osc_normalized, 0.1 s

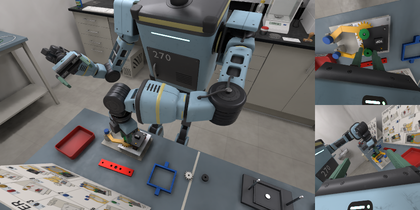R 401 -288 231, 25 97 -7, 88 -26 -40, 110. L 479 -9 76, 0 -1 -100, 31 95 -1, 28. Base. Camera 750 276 618, -63 -34 -70, -48 88 1

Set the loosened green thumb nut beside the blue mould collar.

[0.000, 0.000, 0.000, 0.000, 0.000, 0.000, -1.00, 0.000, 0.000, 0.000, -0.002, -0.002, -0.335, 0.50, 0.000, 0.000, 0.000]
